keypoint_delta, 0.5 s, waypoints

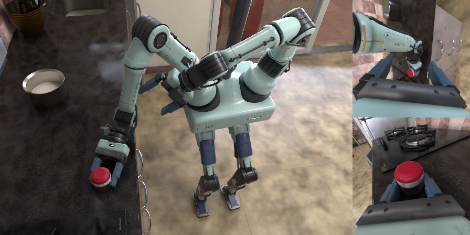R -227 827 516, -24 34 -91, -97 -1 25, 61. L -67 654 697, -77 63 6, 63 77 -11, 94. Camera 844, 0 72 69, 100 0 0

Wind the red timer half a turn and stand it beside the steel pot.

R499487509495501503509500498
